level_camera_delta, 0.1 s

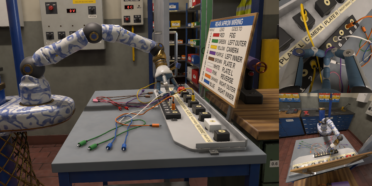R 131 290 1201, 18 82 -54, -93 -4 -37, 1, tips 0 -10 130, 4 4 131, -6 8 130. Base. Camera 1203, -1 22 97, 100 3 0

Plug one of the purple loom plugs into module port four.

R501504501500500501499t500506498i489492493m505493495 B500500500
